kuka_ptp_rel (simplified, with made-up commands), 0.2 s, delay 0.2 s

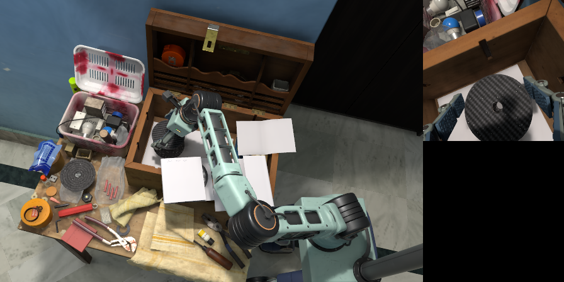R joints 161 -61 92 99 -95 -71 -62, 561 -308 99, 42 -15 -89, -35 -93 -1, 105. Torso joints 247. Camera 538 290 1240, -11 -44 -89, -99 2 11

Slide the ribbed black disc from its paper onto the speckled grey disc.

PTP_REL {A1 0.30, A2 -0.95, A3 1.40, A4 0.81, A5 1.66, A6 1.06, A7 -1.28}
GRIP(95.8)
